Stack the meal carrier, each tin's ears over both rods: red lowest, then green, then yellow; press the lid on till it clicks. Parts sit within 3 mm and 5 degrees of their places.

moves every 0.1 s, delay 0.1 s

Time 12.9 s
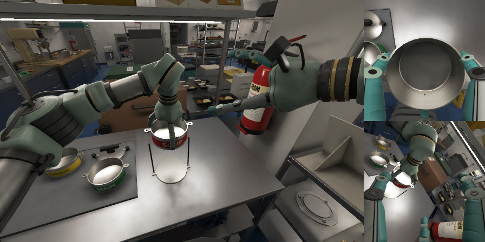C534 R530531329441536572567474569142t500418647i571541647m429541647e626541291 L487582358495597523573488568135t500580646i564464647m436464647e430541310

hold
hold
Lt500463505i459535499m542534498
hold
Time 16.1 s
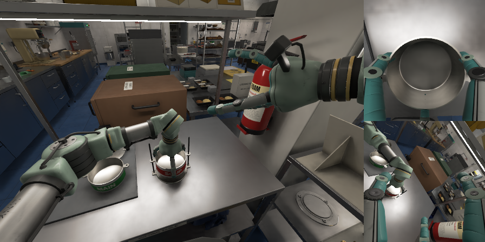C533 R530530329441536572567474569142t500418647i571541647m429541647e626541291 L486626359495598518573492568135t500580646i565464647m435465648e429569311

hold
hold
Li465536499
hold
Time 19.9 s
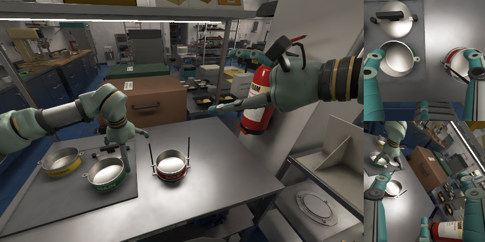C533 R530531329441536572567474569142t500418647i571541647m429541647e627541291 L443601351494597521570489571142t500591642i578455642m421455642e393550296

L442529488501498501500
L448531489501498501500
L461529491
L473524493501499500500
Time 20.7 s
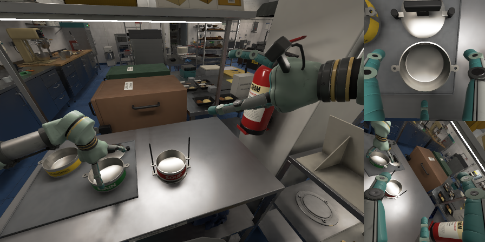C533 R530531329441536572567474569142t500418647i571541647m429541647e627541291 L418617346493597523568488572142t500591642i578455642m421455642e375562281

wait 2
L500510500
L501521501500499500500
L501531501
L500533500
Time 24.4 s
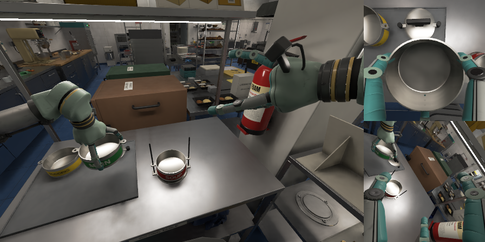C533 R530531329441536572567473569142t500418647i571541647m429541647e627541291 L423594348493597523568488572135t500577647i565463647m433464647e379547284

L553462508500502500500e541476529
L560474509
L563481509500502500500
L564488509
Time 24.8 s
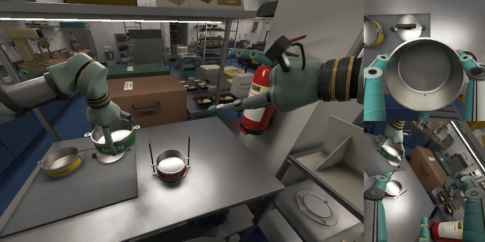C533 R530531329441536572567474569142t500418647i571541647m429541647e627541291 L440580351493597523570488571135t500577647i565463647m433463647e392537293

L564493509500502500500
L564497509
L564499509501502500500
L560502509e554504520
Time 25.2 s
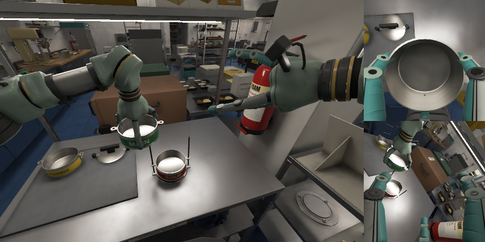C533 R530530329441536572567474569142t500418647i571541647m429541647e627541291 L462577355493597523571489569135t500577647i565463647m433463647e409534302

L554505508
L543509505
L530511503
L516508501t499467504i451533497
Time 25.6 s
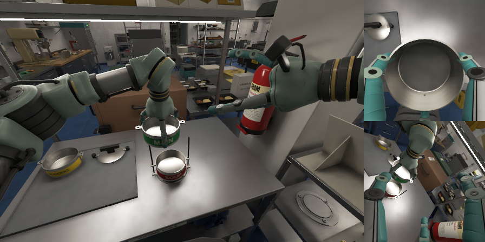C533 R530531329441536572567474569142t500418647i571541647m429541647e626541291 L480579358493597523572489568135t500577647i565463647m433463647e426535308

hold
L501499499500501499500
hold
hold
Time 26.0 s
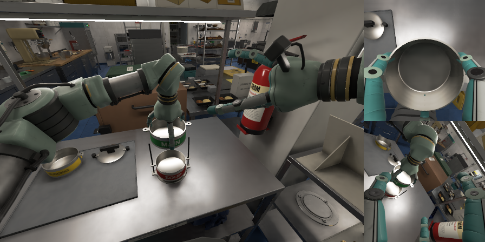C533 R530531329441536572567474569142t500418647i571541647m429541647e626541291 L486582358493597523572488568135t500577647i565464647m434463647e430536309

L501512500498499499500
L502525501496499499500
L502536501496499499500
L500535500
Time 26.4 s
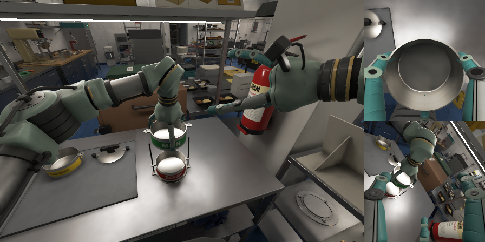C533 R530531329441536572567474569142t500418647i571541647m429541647e626541291 L486586359494598521572489569135t500577647i565464647m434463647e430539310

L499530499
L498523498
L499517498
L499514498
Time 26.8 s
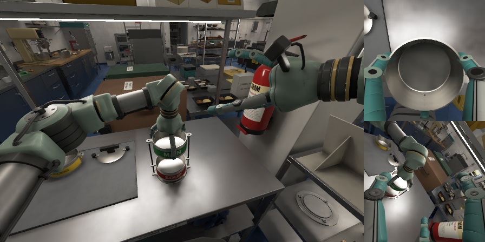C534 R530531329441536572567474569142t500418647i571541647m429541647e626541291 L487597359495598519572490569135t500577647i565464647m434463647e430547311

L499509498
Lt499466504i451533497m552528497
hold
hold
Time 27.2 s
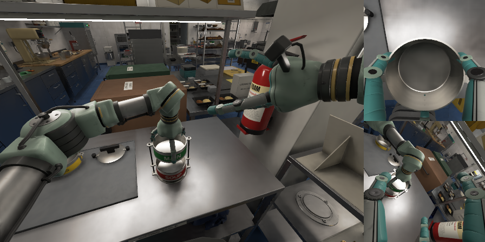C533 R530531329441536572567474569142t500418647i571541647m429541647e626541291 L487601359495598519572490569135t500577647i565464647m434463647e429550311

hold
L500509498
L500521498e500521501
L499532498
L499534499
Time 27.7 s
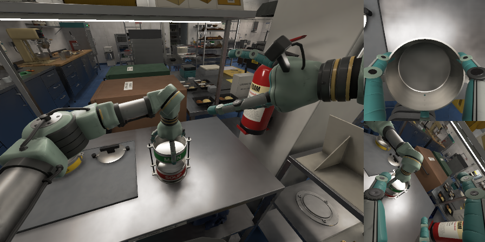C533 R530531329441536572567474569142t500418647i571541647m429541647e626541291 L487605359495598519572490569135t500577647i565464647m434463647e429552311

L499530499
L499523498
L499513498
L499505498
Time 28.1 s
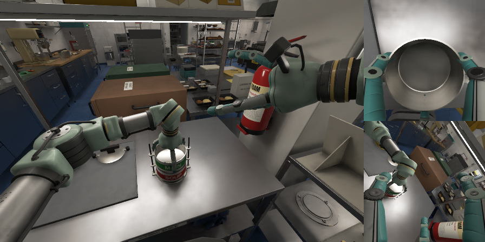C534 R530531329441536572567474569142t500418647i571541647m429541647e626541291 L487616359495598519572490569135t500577647i565464647m434463647e429560311

Lt499466504i452534497
Lt499466504
Lt499466504
L499499498t499474505i463525502m539521502
Lt500491502i487509503m513507503
Lt500501500i500500501m499500500
L499498499t500502500i501499501m498499500
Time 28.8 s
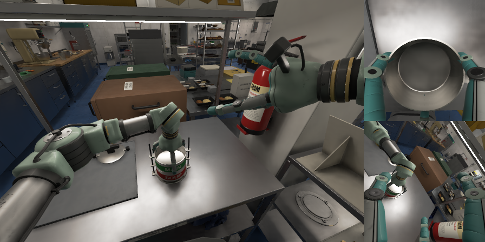C533 R530531329441536572567474569142t500418647i571541647m429541647e626541291 L486618359495598519572490569138t500578646i567463646m433463647e429562311

Lt500502501i502499501m497498501
Lt500502500i502499501m497498500
Lt500510495i510494495m491494495
Lt500511493i510493493m491493493
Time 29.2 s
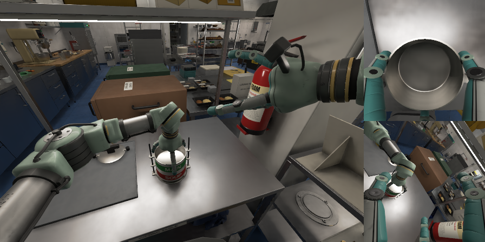C533 R530531329441536572567474569142t500418647i571541647m429541647e626541291 L486618359495598519572490569142t500583646i571460646m429460647e429562311

Lt500508496i508494495m493494495
Lt500502499i502498498m497498498
L500499498t500499501
hold
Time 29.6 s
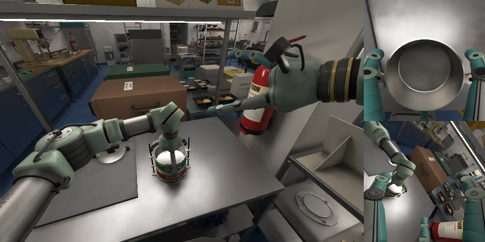C533 R530531329441536572567474569142t500418647i571541647m429541647e626541291 L486618359495598519572490569142t500592641i579454641m421454641e429562311

Lm501500500
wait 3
L499487499
L499473499
L499456499
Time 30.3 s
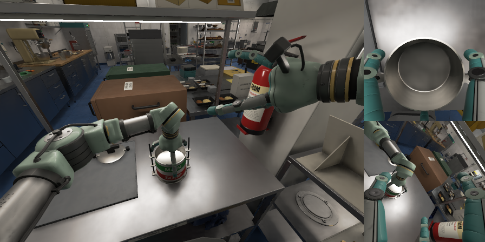C533 R530531329441536572567474569142t500418647i571541647m429541647e626541291 L487617359495598519572490569142t500591641i579455641m422455641e429561311

L498445498
L493438498
L485437499
L467449500500497499500e479471491
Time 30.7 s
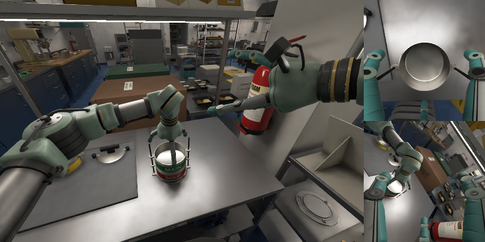C533 R530531329441536572567474569142t500418647i571541647m429541647e626541291 L486601359495598519572490569142t500591641i579455641m422455641e429549311

L450466500500494498500
L437488501501490498500
L433502501501487498500
L432510501502485497500
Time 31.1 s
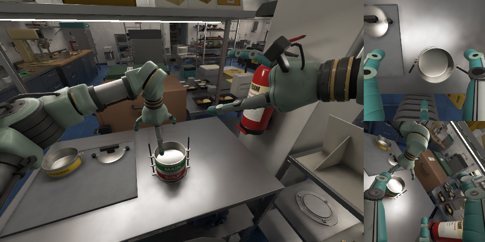C533 R530531329441536572567474569142t500418647i571541647m429541647e626541291 L475588360495598519569489572142t500591641i579455641m422455641e418541307

L432513500501484497500
L433514500502483497500
L433514500502482497500e459521480
L432514501502481497500e462521479
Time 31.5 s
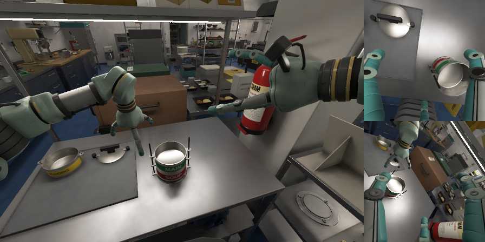C533 R530531329441536572567474569142t500418647i571541647m429541647e627541291 L450591360495598520553485584142t500591641i579455641m422455641e402546301

L432515501502481496500
L431515501502481496500
L432514501502481496500
L432514500502480496500
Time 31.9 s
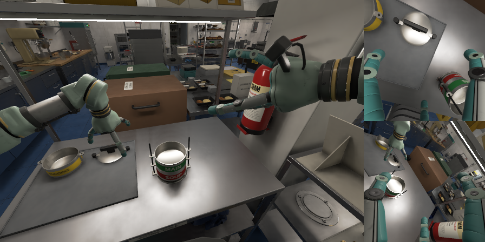C533 R530531329441536572567474569142t500418647i571541647m429541647e627541291 L427597361495597522532481593142t500591641i579455641m422455641e388552293

L433513501502480497500
L433514500502480497500
L433514501502481497500
L432515501502482497500
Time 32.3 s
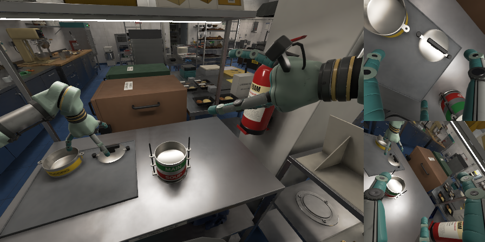C533 R530530329441536572567474569142t500418647i571541647m429541647e627541291 L404602362494597522509478597142t500591641i579455641m422455641e380556285

L433514501502483497500
L433515501502484497500
L434517500502484497500
L439521501502486498500
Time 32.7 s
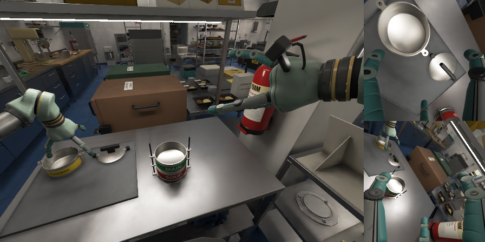C533 R530530329441536572567473569142t500418647i571541647m429541647e627541291 L384607363493597523490477597142t500591641i579455641m422455641e375560280

L446523500501488498500
L460524500501492499500
L472521500501495499500
L486514499
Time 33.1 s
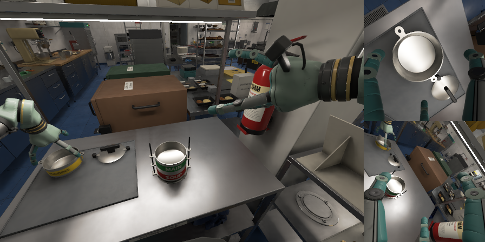C533 R530530329441536572567473569142t500418647i571541647m429541647e627541291 L363614364493597523474476593142t500591641i579455641m422455641e375563280

L494506499
hold
hold
hold
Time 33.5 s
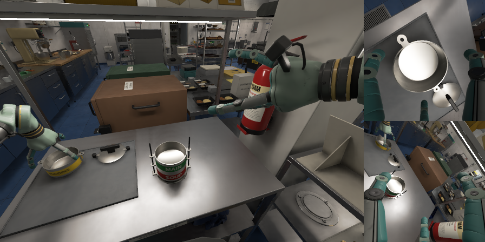C533 R530530329441536572567473569142t500418647i571541647m429541647e627541291 L358619364493597523471476593142t500591641i579455641m422455641e376565281

hold
hold
L501498499
L502498499
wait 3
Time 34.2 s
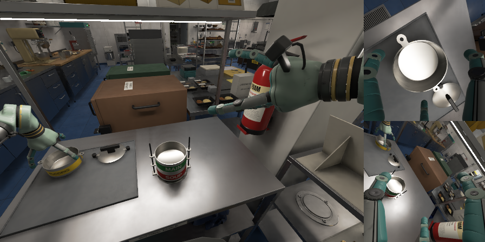C533 R530530329441536572567473569142t500418647i571541647m429541647e627541291 L358619364493597523471476593142t500591641i579455641m422455641e376565281

L500509500500499500500
L500521501
L500531501
L500533500500499501500
L500528499
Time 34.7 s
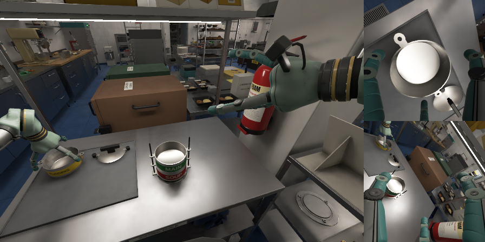C533 R530530329441536572567473569142t500418647i571541647m429541647e627541291 L358625365493597523470476592142t500591641i579455641m422455641e377568282

L501521498
L501511498
hold
hold
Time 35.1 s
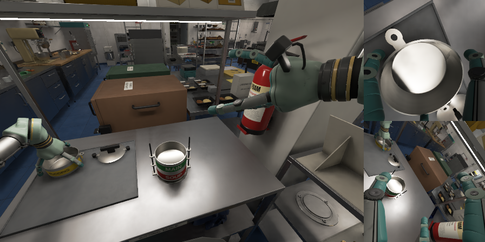C533 R530530329441536572567473569142t500418647i571541647m429541647e627541291 L358633365492597523470476592142t500591641i579455641m422455641e378573282

Lt500496503i497502502m502502502
Lt500488505i490505505m509506505
Lt500488505m509506505
Lt500490502i502499499m509505503
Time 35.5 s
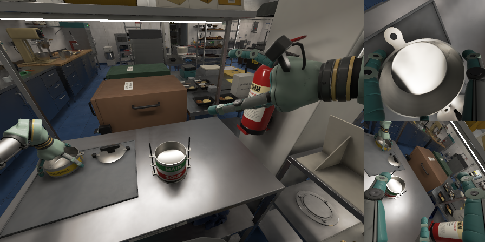C533 R530530329441536572567473569142t500418647i571541647m429541647e627541291 L358634365492597523470476592142t500589643i577456642m423455642e378573282

Lt500501500i496502502m505502502
Lt500486504i475515507m523513506
Lt500471505i453528506m540523505
Lt500463505i452528503m545526503
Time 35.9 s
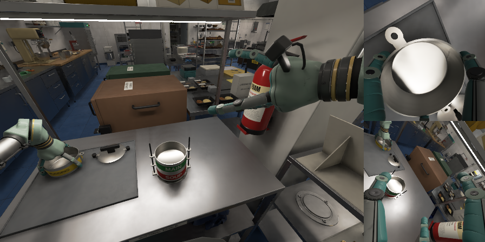C533 R530530329441536572567473569142t500418647i571541647m429541647e627541291 L358634365492597523470476592142t500582646i568461646m433462647e378573282

Lt500463505i458524503
Lt500465505
Lm541525502
Li459525503m541526502
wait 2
L501488498
L503475498m540526502
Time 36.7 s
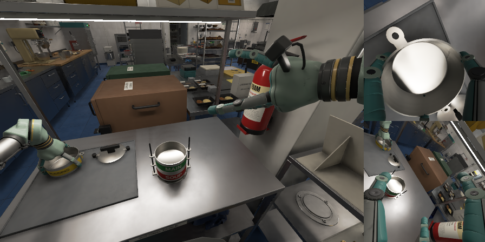C533 R530530329441536572567473569142t500418647i571541647m429541647e627541291 L358634365492597523470475592138t500580646i566463646m434463647e378573282

L512459498
L524451498i460526503m540527502
L540451497500501500500e497483499
L552457496e499486500
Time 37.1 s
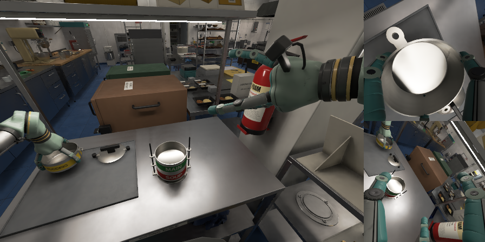C533 R530530329441536572567473569142t500418647i571541647m429541647e627541291 L361624364492597523470476592138t500580646i566463646m434463647e376568280

L560464496t500464505m539528502
L563467496500501499500
L563468496
L563467495500502499500i461527503m538529502
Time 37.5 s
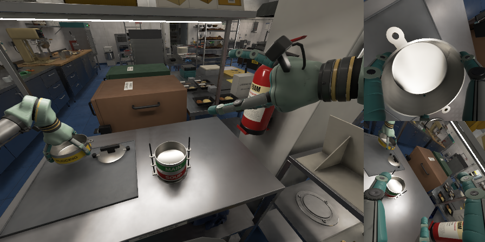C533 R530530329441536572567473569142t500418647i571541647m429541647e627541291 L377612364492597523470475592138t500580646i566463646m434463647e375563280

L562467495
L562468495
L563468496500501500500
L563468496
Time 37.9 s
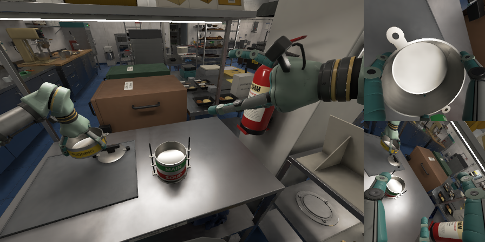C533 R530531329441536572567473569142t500418647i571541647m429541647e627541291 L401600362493597524472475593138t500581646i566463646m434463647e379557284

L563469496499502500500t500463505i463527502m537529502
L563470495
L564472495
L565475495500502500500e537487525
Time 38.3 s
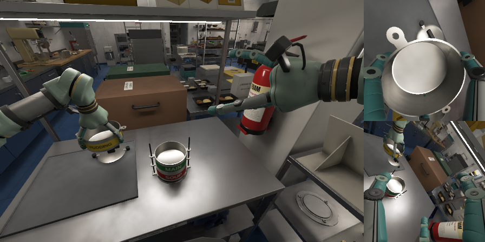C533 R530531329441536572567474569142t500418647i571541647m429541647e627541291 L422590361493597523473476593138t500581646i566463646m434463647e387550292

L566478495
L566481495i464528503m536529502
L567484495500501499500
L567487495500501499500
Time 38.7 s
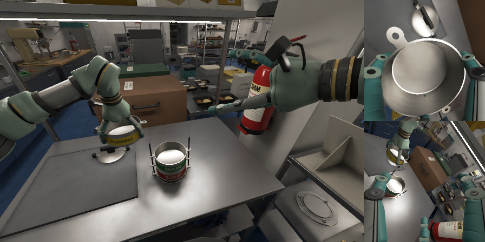C533 R530531329441536572567474569142t500418647i571541647m429541647e627541291 L445583360493597523475476594138t500581646i566463646m434464647e400545300

L568491495500502499500
L567494495e551490517
L564500495e551493515
L558504495t500462505i465528503m535529503
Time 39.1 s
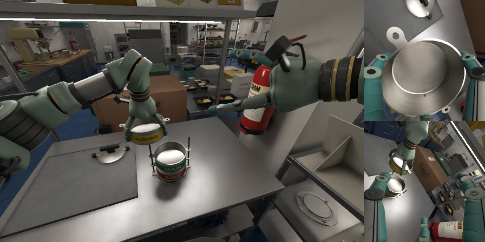C533 R530531329441536572567474569142t500418647i571541647m429541647e627541291 L468580359494597523476476594138t500581645i566463646m434464647e416541306

L546509496
L533511497
L517508498
L507504498
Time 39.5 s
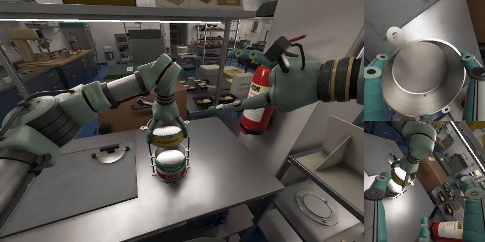C533 R530531329441536572567474569142t500418647i571541647m429541647e626541291 L485583358494597523476476594139t500581645i566463646m434464647e429541310

Lt500461505i466528503m534529503
hold
hold
hold
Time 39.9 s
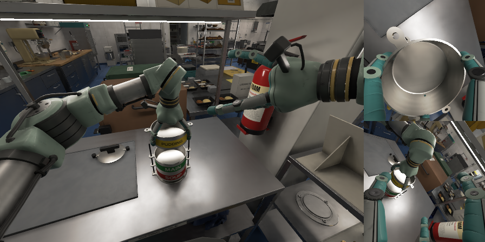C533 R530531329441536572567474569142t500418647i571541647m429541647e626541291 L487584358494597523476476594139t500581645i566464646m434464647e431543310

hold
Li467528503m533529503
L498498498
hold
hold
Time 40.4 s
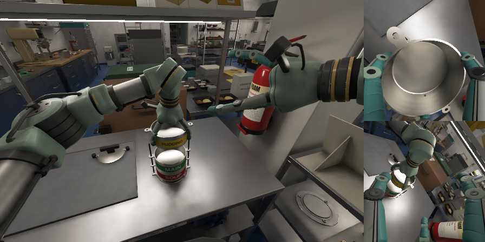C533 R530531329441536572567474569142t500418647i571541647m429541647e626541291 L487584358494597523476476594139t500581645i566464646m433464647e431543310

Lt500460505i468528503m532529503
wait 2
L498510501501499501500
L497523503
L497534502501499501500t500459505i469528503m532528503
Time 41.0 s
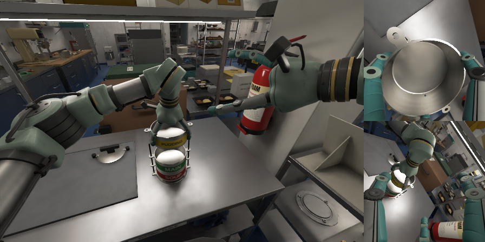C533 R530531329441536572567474569142t500418647i571541647m429541647e626541291 L487585358494597523476476594139t500581646i566464646m433465647e431543310

L498535501e498520502
L499529499
L499522498
L500517498
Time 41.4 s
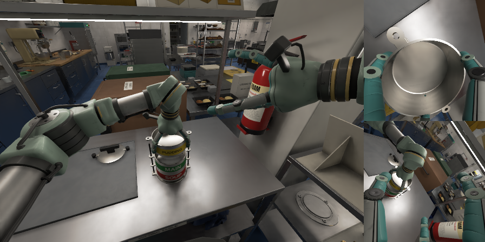C534 R530531329441536572567474569142t500418647i571541647m429541647e626541291 L487597359493597524475475594139t500581646i567464646m433465647e430550311

L499515498
L499515498i470529503m531528503
L499513498
L499509498
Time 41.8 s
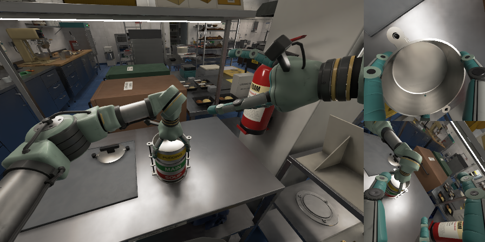C533 R530530329441536572567474569142t500418647i571541647m429541647e626541291 L487602359493597524475475594139t500581646i567464646m433465647e429554311

hold
hold
hold
L499499499t500479505i484513504m515513504
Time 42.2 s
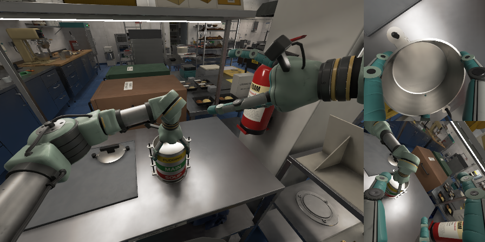C533 R530530329441536572567474569142t500418647i571541647m429541647e626541291 L487606359493597524475475594139t500581646i567465646m433465647e429556311

Lt500499500i500500501m500500501
Lt500501500i501499500m499499500
Lt500502500i502499500m498499500
Lt500502501i502499501m498499501
Lt500504498i506496498m494496498
Lt500509495i510492495m491492495
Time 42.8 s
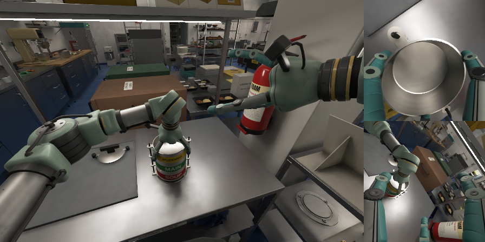C533 R530530329441536572567474569142t500418647i571541647m429541647e626541291 L487606359493597524475475594142t500586644i572462645m428462646e429556311

Lt500508494i508492494m492492494
Lt500502498i505495496m495494496
Lt500497501i500499499m500498499
Li498501501m502500501
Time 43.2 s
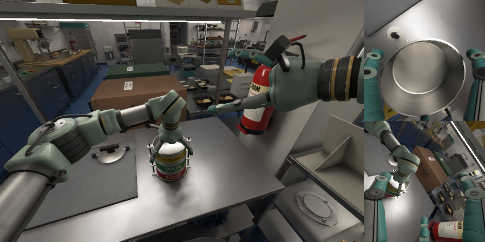C533 R530530329441536572567474569142t500418647i571541647m429541647e626541291 L487606359493597524475475594142t500594639i580454641m420455641e429556311

hold
Lm501501501
Lt500500501
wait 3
L499487499
L499473499t500495503i497501502m504503503
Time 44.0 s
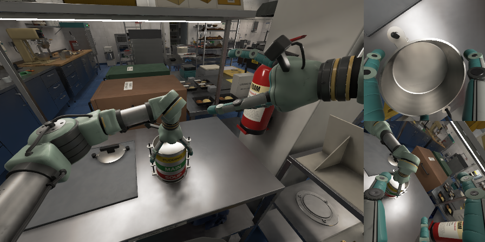C533 R530530329441536572567474569142t500418647i571541647m429541647e626541291 L487606359493597524475475594142t500591642i579455641m422455642e429556311

L495456500t500487505i490505506m511506505
L489448501m511506504
L474448505t500491502i491505503m510505502
L460455509500499500500i491506501m502501501
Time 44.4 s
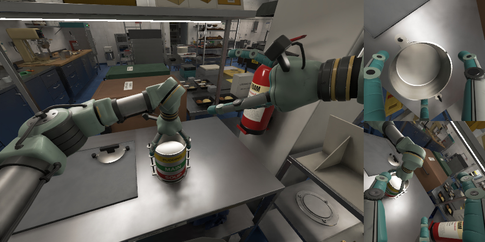C533 R530530329441536572567474569142t500418647i571541647m429541647e626541291 L485594360493597524475475594142t500580646i572458646m430459646e429547311

L445471514499499499500t500498500i490506500
L437487516498499499500t500497500i490506500e467497491
L433501517498498499500t500491500i490506500
L434509517498498499500t500490500i490506500
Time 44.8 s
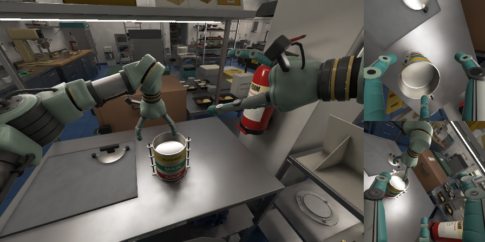C533 R530530329441536572567474569142t500418647i571541647m429541647e626541291 L472583364493597524475475594134t500576647i561465647m432460646e419539307

L436515517498498500500t500491500i490506500
L437520517498498500500t500494500i496502500
L439526516498498500500t500495500i496502500
L440531515498498499500t500495500i497502500
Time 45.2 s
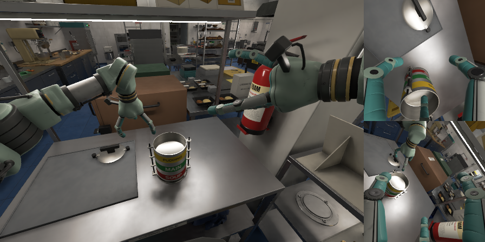C533 R530531329441536572567474569142t500418647i571541647m429541647e627541291 L448588371493598520472479594117t500564647i549472647m432460647e409543304

L442535515t500494500
L443537514498499499500t500494500
L445539514t500495500
L447540513498498499500t500504500i496502500m504503502
